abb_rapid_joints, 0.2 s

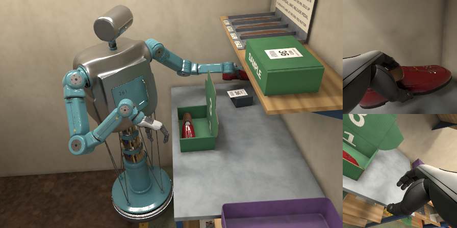R joints 37 25 -41 128 31 -89 25, 420 -61 1044, 9 6 -99, 81 58 11, 51, tips 15 13 124, 21 80 125, 4 80 125. L joints -2 44 33 77 -16 -87 116, 227 797 961, 15 52 -84, 79 -58 -21, 52, tips 15 -12 124, 21 -78 125, 4 -79 125. Torso joints 393. Base. Camera 1235 -591 1901, -64 49 -60, 65 75 -8
T_ROB_R: MoveAbsJ [37.3,24.8,-41.4,128.4,30.8,-89.5,24.6], vmax, fine, tool0;
T_ROB_R: g_MoveTo 51.5;
T_ROB_R: Set_thumb [15.2,13.5,124.3];
T_ROB_R: Set_index [21.0,79.7,125.3];
T_ROB_R: Set_middle [4.1,80.2,125.2];
T_ROB_L: MoveAbsJ [-2.5,43.9,33.0,77.4,-16.2,-87.3,116.3], vmax, fine, tool0;
T_ROB_L: g_MoveTo 51.8;
T_ROB_L: Set_thumb [15.0,-11.6,124.5];
T_ROB_L: Set_index [21.2,-78.2,125.1];
T_ROB_L: Set_middle [3.8,-78.6,124.6];
Set_torso [392.9];
Set_base [0.0,0.0,0.0];

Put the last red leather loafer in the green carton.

T_ROB_R: g_MoveTo 51.0;
T_ROB_R: Set_thumb [15.5,13.8,124.3];
T_ROB_R: Set_index [20.9,79.2,124.5];
T_ROB_R: Set_middle [4.1,80.4,125.3];
T_ROB_L: MoveAbsJ [-2.7,44.7,34.3,79.7,-15.7,-89.5,114.4], vmax, fine, tool0;
T_ROB_L: g_MoveTo 37.2;
T_ROB_L: Set_thumb [17.9,-44.6,117.6];
T_ROB_L: Set_index [20.4,-58.0,120.7];
T_ROB_L: Set_middle [4.0,-68.2,122.3];
